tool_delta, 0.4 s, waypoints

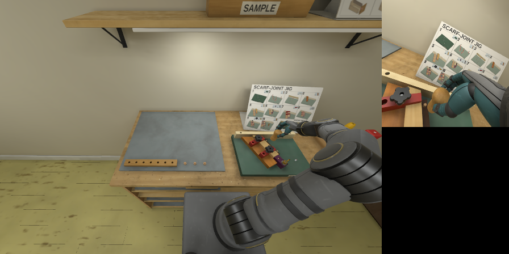R 469 529 426, -28 95 10, 32 0 95, 31, tips 13 17 104, 20 60 105, 5 61 105. Base. Head 0 49. Camera 1544, 0 75 66, 100 0 0

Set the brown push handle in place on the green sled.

R393452473502500495485t501512498i499493498m500495498
